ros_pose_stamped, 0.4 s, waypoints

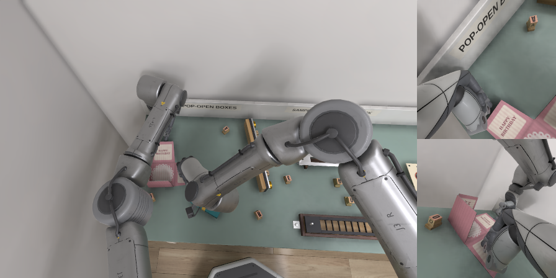R 595 144 14, 24 25 -94, 91 28 31, 0, tips 23 48 87, 19 52 135, 6 47 80, -11 44 71. L 756 177 15, -53 32 -79, -67 41 62, 0, tips 22 -47 87, 19 -51 134, 7 -47 80, -11 -44 72. Base. Camera 323 110 784, 45 -10 -89, -24 -97 -1
right_pose: {position: {x: 0.5954, y: 0.1435, z: 0.0135}, orientation: {x: 0.573, y: 0.801, z: 0.173, w: 0.025}}
right_gripper: {position: 0.0000}
right_thumb: {thumb_x: 0.0225, thumb_y: 0.0477, thumb_z: 0.0865}
right_index: {index_x: 0.0185, index_y: 0.0518, index_z: 0.1345}
right_middle: {middle_x: 0.0065, middle_y: 0.0469, middle_z: 0.0804}
right_ring: {ring_x: -0.0107, ring_y: 0.0438, ring_z: 0.0712}
left_pose: {position: {x: 0.7561, y: 0.1767, z: 0.0154}, orientation: {x: 0.465, y: -0.823, z: -0.283, w: 0.160}}
left_gripper: {position: 0.0000}
left_thumb: {thumb_x: 0.0225, thumb_y: -0.0474, thumb_z: 0.0867}
left_index: {index_x: 0.0186, index_y: -0.0512, index_z: 0.1344}
left_middle: {middle_x: 0.0067, middle_y: -0.0472, middle_z: 0.0804}
left_ring: {ring_x: -0.0111, ring_y: -0.0439, ring_z: 0.0717}
base: {forward: 0.0000, left: 0.0000, turn_left: 0.000}

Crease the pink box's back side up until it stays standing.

right_pose: {position: {x: 0.5950, y: 0.1416, z: 0.0115}, orientation: {x: 0.573, y: 0.801, z: 0.172, w: 0.024}}
right_thumb: {thumb_x: 0.0225, thumb_y: 0.0478, thumb_z: 0.0870}
right_index: {index_x: 0.0183, index_y: 0.0519, index_z: 0.1349}
right_middle: {middle_x: 0.0065, middle_y: 0.0469, middle_z: 0.0803}
right_ring: {ring_x: -0.0107, ring_y: 0.0438, ring_z: 0.0711}
left_pose: {position: {x: 0.7478, y: 0.1767, z: 0.0114}, orientation: {x: 0.464, y: -0.823, z: -0.283, w: 0.161}}
left_thumb: {thumb_x: 0.0225, thumb_y: -0.0479, thumb_z: 0.0870}
left_index: {index_x: 0.0189, index_y: -0.0515, index_z: 0.1343}
left_middle: {middle_x: 0.0065, middle_y: -0.0470, middle_z: 0.0809}
left_ring: {ring_x: -0.0103, ring_y: -0.0438, ring_z: 0.0721}
base: {forward: -0.0001, left: 0.0000, turn_left: 0.000}
